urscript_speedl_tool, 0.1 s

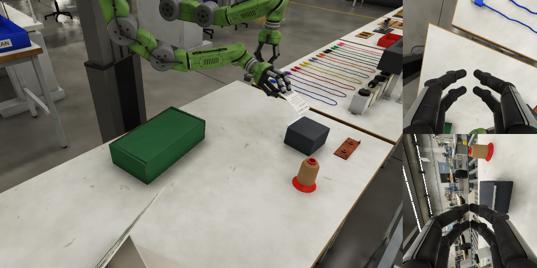R 324 488 939, 66 28 -70, -19 96 20, 0, tips 19 -7 146, 18 5 146, -18 6 146, -18 -6 146. L 298 482 1194, -2 100 -1, 91 1 -42, 12, tips 18 14 147, 18 -14 147, -18 -14 147, -18 14 147. Base. Camera 663, 2 60 80, 100 -3 0

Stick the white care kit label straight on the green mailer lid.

speedl(in_tool([0.000, 0.000, 0.000, 0.00, 0.00, 0.00]), a=5) # right
rq_move(255) # right
set_thumb([0.000, 0.000, 0.000]) # right
set_index([0.000, 0.000, 0.000]) # right
set_middle([0.000, 0.000, 0.000]) # right
set_ring([0.000, 0.000, 0.000]) # right
speedl(in_tool([0.000, 0.004, 0.002, 0.00, 0.00, 0.00]), a=5) # left
rq_move(230) # left
set_thumb([0.000, 0.000, 0.000]) # left
set_index([0.000, 0.000, 0.000]) # left
set_middle([0.000, 0.000, 0.000]) # left
set_ring([0.000, 0.000, 0.000]) # left
set_base([0.000, 0.000, 0.00])
